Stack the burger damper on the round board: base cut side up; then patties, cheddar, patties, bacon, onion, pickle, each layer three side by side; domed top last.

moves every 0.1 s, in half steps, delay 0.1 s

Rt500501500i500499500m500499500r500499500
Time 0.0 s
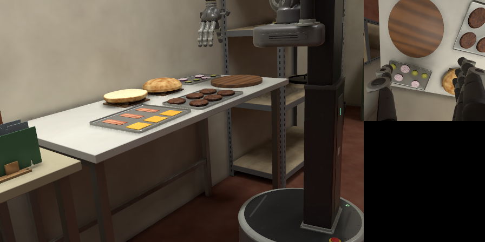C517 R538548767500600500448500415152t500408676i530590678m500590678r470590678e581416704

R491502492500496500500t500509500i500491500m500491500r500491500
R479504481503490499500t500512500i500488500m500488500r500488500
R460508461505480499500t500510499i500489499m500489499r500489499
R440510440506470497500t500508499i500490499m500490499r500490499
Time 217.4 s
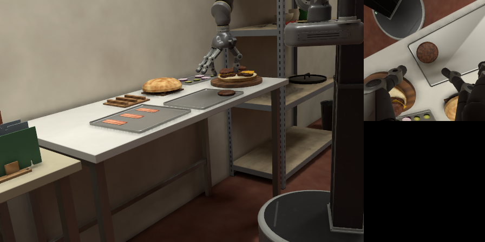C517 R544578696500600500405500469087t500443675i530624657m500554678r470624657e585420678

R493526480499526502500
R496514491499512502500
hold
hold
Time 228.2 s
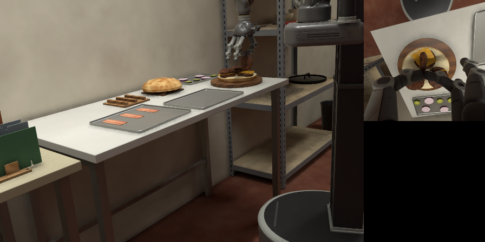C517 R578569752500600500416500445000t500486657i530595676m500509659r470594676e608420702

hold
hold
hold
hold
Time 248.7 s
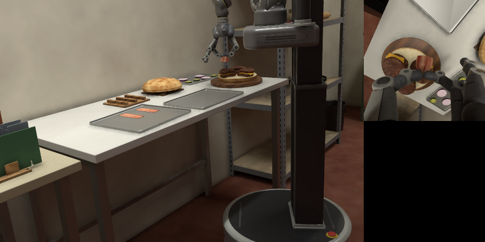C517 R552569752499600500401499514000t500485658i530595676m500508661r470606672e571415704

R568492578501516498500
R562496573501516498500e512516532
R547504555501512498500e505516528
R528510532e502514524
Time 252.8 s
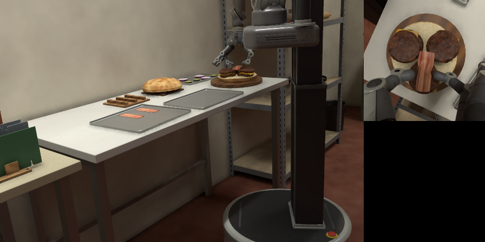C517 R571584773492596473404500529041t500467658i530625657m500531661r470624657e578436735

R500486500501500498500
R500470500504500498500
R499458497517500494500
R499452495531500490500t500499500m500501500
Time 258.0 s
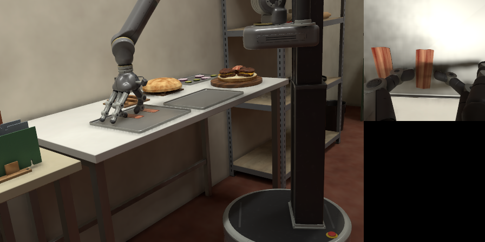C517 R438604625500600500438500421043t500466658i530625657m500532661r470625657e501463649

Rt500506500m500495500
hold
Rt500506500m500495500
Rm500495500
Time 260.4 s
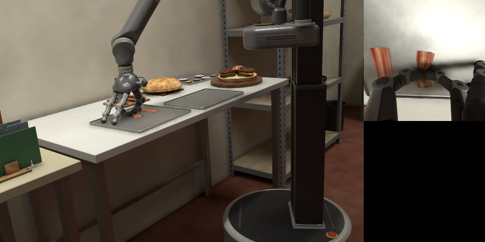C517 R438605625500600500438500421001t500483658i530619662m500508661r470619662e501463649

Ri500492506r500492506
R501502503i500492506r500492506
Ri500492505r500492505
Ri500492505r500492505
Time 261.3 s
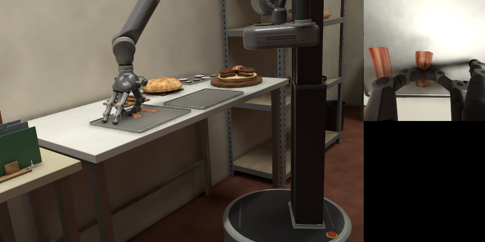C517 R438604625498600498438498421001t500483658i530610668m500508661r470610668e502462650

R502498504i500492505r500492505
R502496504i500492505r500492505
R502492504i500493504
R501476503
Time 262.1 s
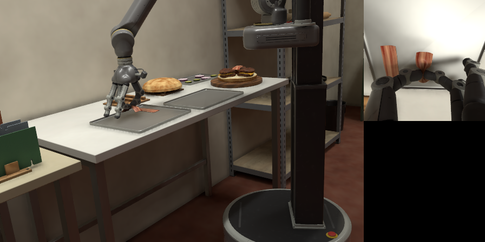C517 R439595625499600500438499421001t500483658i530599675m500508661r470601674e505456650

R499492502i500496501
hold
hold
hold
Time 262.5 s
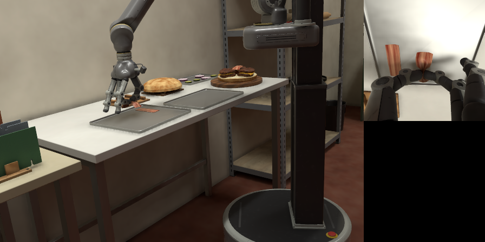C517 R438592626500600500438500421001t500483658i530594676m500508661r470601674e506454650

hold
hold
hold
R508482509500502500500
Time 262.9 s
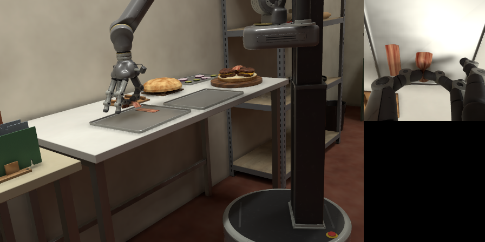C517 R438592625500600500438500421001t500483658i530594676m500508661r470601674e506454650

R521462524500506500500
R539450545500512500500
R555452564498516499500
R564466578498518499500
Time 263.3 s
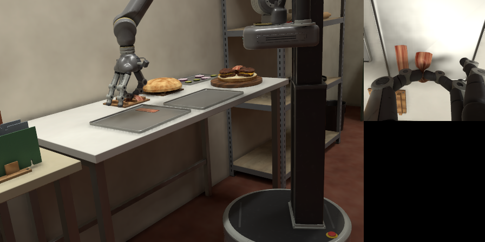C517 R443585631500600500434500425001t500483658i530594676m500508661r470601674e510446653

R570482584501520498500
R573490586501522498500
R572490583501522498500
R573490586501522498500
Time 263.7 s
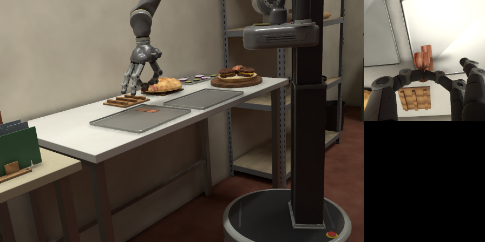C517 R458580649499600500424499435001t500483658i530594676m500508661r470601674e520434662

R573490586501522498500
R572492583499522497500
R572492583499520497500
R571490585501520498500
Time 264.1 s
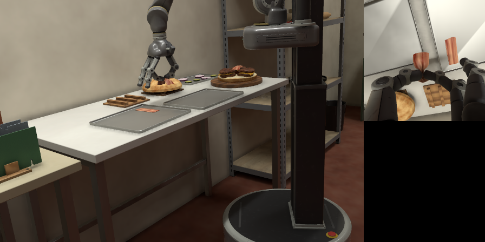C517 R475578667500600500414499449001t500483658i530594676m500508661r470601674e529426670

R571490585500522500500
R571490585500522500500
R571490585501520498500
R571490585501522498500
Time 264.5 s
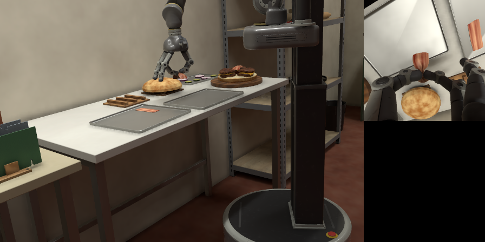C517 R491575686499600499407499464001t500483658i530594676m500508661r470601674e539420678

R571492585501522498500
R571492585501522498500
R571490585501522498500
R572490583501520498500
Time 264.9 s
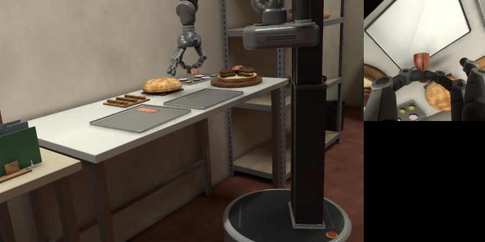C517 R507573705499600500402499480001t500483658i530594676m500508661r470601674e548417686

R571490585501520498500
R573492586500522500500
R573492586500522500500
R571490585501522498500
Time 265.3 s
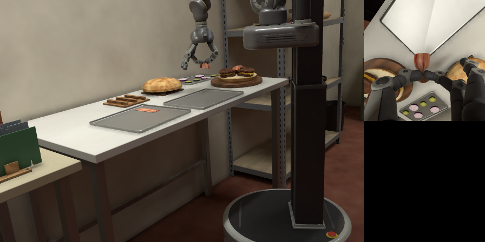C517 R523571724499600499400499496001t500483658i530594676m500508661r470601674e558415693

R571490585501522498500
R572490583501522498500
R571490585501520498500e517504526
R569492581501520498500
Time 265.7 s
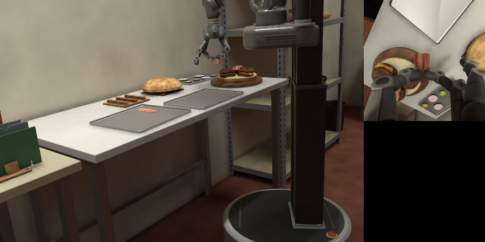C517 R539569743500600499401500513001t500483658i530594676m500508661r470601674e565415699

R563494575501520498500
R548502557501514498500
R529510533500508500500
R513508514
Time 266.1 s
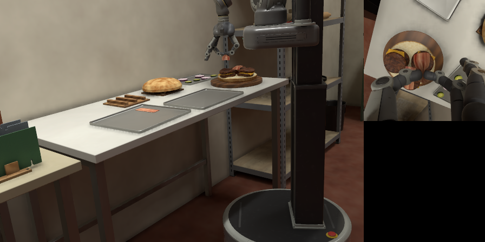C517 R553568758500600499404500527001t500483658i530594676m500508661r470601674e568417706

R502502504503502499500
hold
hold
hold
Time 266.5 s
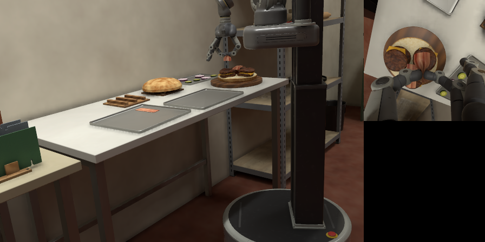C517 R555569760500600500404500529001t500483658i530594676m500508661r470601674e568418708

hold
hold
R498506492511500497500
R496514486520500493500
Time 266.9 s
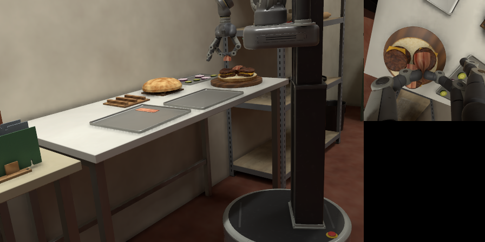C517 R555569760500600501404500529001t500483658i530594676m500508661r470601674e568418708

R494514483523500492500
R495510485522500494500
R498510487519500495500e464500470
R498510487517500494500e455504470
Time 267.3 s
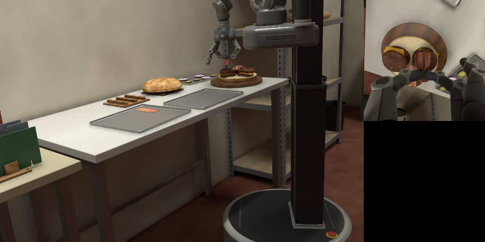C517 R554572757505598517404500529001t500483658i530594676m500507661r470601674e561417701

R495512488517498494500e441510466
R493520489519498495500e426520469
R496530491516500496500
R501532503509500496500
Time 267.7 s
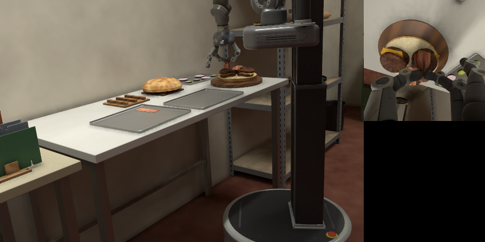C517 R553576755509595530404500528001t500483658i530594676m500507661r470601674e549419695

R505528515504500498500
R509524521
R508520523
R505516515494500503500
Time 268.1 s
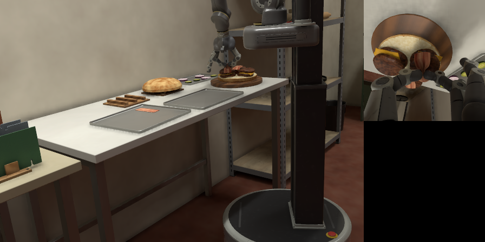C517 R554582759510594533404500528001t500483658i530594676m500507661r470601674e540425698

R503510511488500505500i500501500
R504502509491500504500t500502497i500507497m500496496r500505497
Rt500492500i500516492m500511499r500516490
Rt500485501i500521487m500522500r500518488
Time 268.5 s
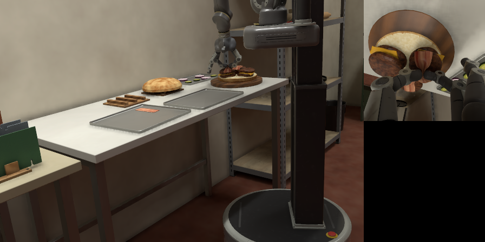C517 R555584761508596527404500528002t500483658i530598674m500508660r470603673e547425706

Rt500484502m500523501
Ri500514490m500514500r500506495
Rr500505495
Ri500507495r500505496
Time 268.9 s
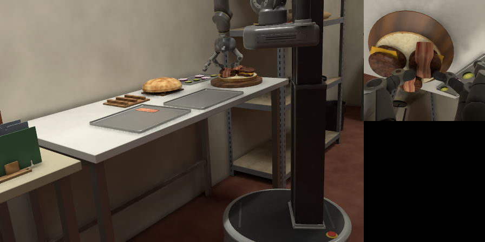C517 R555584761508596527404500528039t500468659i530620660m500530660r470618663e547425706

Rt500499499
Rt500500499r500504497
Rr500505496
hold
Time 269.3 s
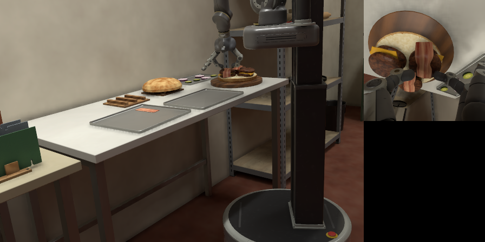C517 R555584761508596527404500528041t500466658i530623658m500531660r470622660e547425707

hold
Rr500502498
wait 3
Rr500503497
R500496500498500499500
R500484500497500501500
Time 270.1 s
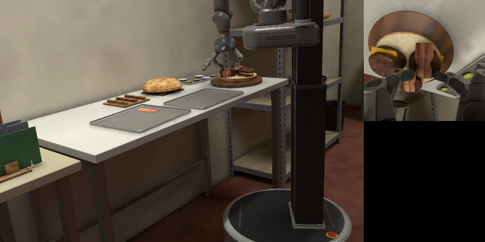C517 R555584760508596527404500528041t500466658i530623658m500531660r470623659e547425707

R502474501495502501500
R502472501490500501500
R501476503486500504500
R500478504484500504500e568486518
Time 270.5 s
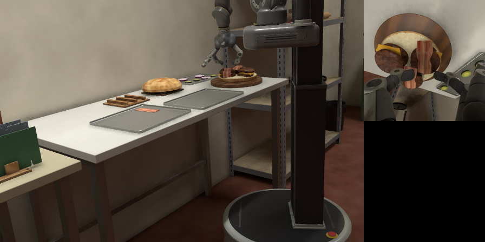C517 R555579761507597521404501528041t500466658i530623658m500531660r470622659e556421707

R501478503483500506500e558490515
R499472502480500507500t500499500m500501500e558490512
R501462503474500508500e554492510
R495464497477498508500
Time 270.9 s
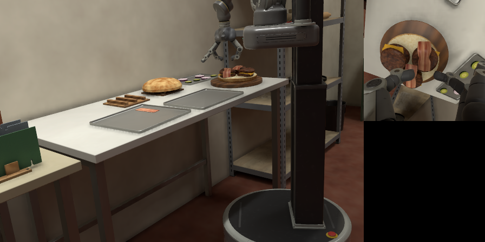C517 R555573761503600508404501528042t500466658i530623658m500531660r470622659e569418709

R482476483488494505500
R464490459497490501500
R445500436500484500500
R431508419498478499500
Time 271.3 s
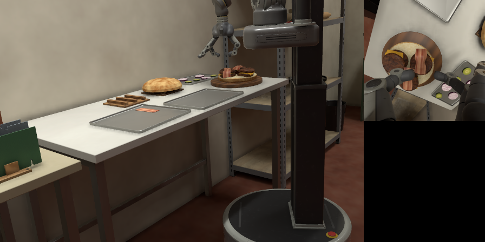C517 R549568754500600500403500522043t500466658i530623658m500532660r470622659e573416707

R423510412498474499500
R419510408500472500500
R420510406499472502500
R420510406499472502500
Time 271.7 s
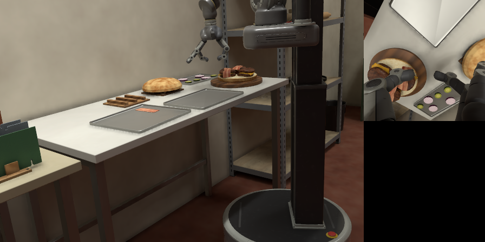C517 R532571735501600500400501502043t500466658i530623658m500532660r470622659e565415701

R419510408500474500500
R420510406500474500500
R420510406499472502500
R419510408499472502500
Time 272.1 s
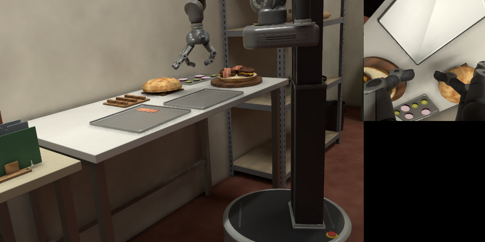C517 R514573714501600500402501482043t500466658i530623658m500532660r470622659e555416694

R419510408499472502500
R419510408497474501500
R419510408497474501500
R419510408499472502500
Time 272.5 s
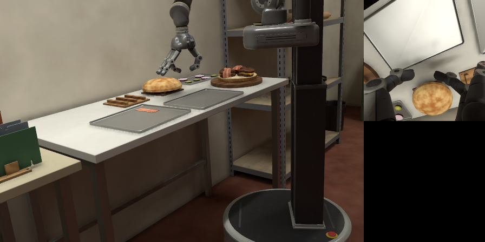C517 R495575693501600500408501461043t500466658i530623658m500532660r470622659e544419687

R422510407499472502500
R420510406499474502500
R419510408499474502500
R419510408499472502500
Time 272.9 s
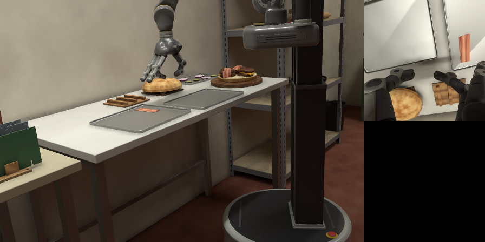C517 R478577672501600500418501443043t500466658i530623658m500532660r470622659e532425680

R420510406499472502500
R423514410499474502500
R429524418499476502500
R443534435499480502500
